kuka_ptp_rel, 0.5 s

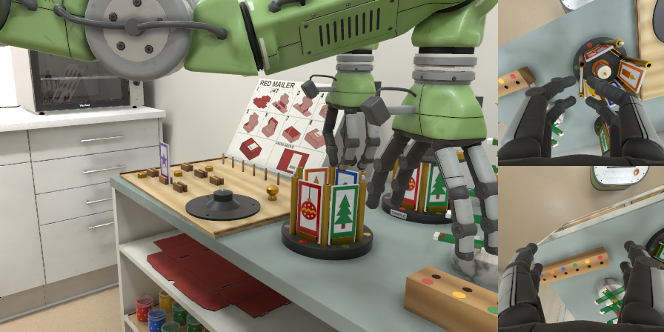R joints 18 -17 84 40 129 136 21, 484 -332 175, 0 0 -100, 0 100 0, 126, tips 18 -74 147, 18 74 147, -18 74 147, -18 -74 147. L joints -30 20 58 22 43 -124 -21, 548 -68 174, 0 0 -100, 7 100 0, 15, tips 18 15 146, 18 -15 147, -18 -15 146, -18 16 146. Torso joints 822. Base. Camera 142 -698 353, 33 91 -25, 94 -33 1

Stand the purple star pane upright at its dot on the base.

R: PTP_REL {A1 -0.33, A2 0.85, A3 -0.59, A4 -0.48, A5 -0.03, A6 -0.14, A7 0.39}
L: PTP_REL {A1 0.29, A2 0.82, A3 -0.93, A4 -0.26, A5 -0.10, A6 0.41, A7 -0.51}
L: GRIP(15.0)
SET_base({forward -57.4, left -19.0, turn_left 0.07})
